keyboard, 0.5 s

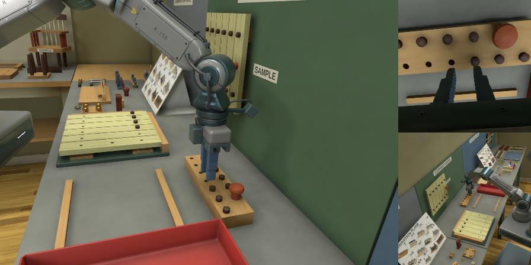R 37 330 570, 0 100 0, 31 0 -95, 25. Base. Camera 1212, 2 38 92, 100 -5 0

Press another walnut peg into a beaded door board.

> d9 f1 s13
